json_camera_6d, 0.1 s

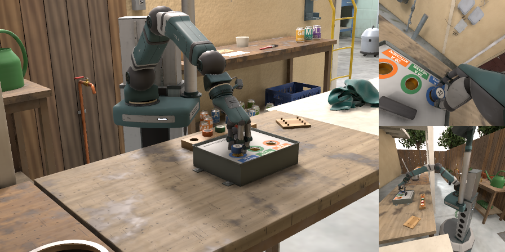R 129 56 1229, 2 96 29, 44 25 -86, 14, tips 7 26 124, 22 66 125, 6 45 69. Base. Camera 511, -3 -95 -30
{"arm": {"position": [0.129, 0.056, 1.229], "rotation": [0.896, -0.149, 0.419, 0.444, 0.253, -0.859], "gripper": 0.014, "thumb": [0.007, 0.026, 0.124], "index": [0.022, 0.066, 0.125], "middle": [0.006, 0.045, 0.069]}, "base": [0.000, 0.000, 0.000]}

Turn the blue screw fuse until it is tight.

{"arm": {"position": [0.128, 0.055, 1.229], "rotation": [0.896, -0.150, 0.419, 0.444, 0.253, -0.859], "gripper": 0.001, "thumb": [0.018, 0.036, 0.121], "index": [0.018, 0.055, 0.122], "middle": [0.006, 0.045, 0.068]}, "base": [0.000, 0.000, 0.000]}
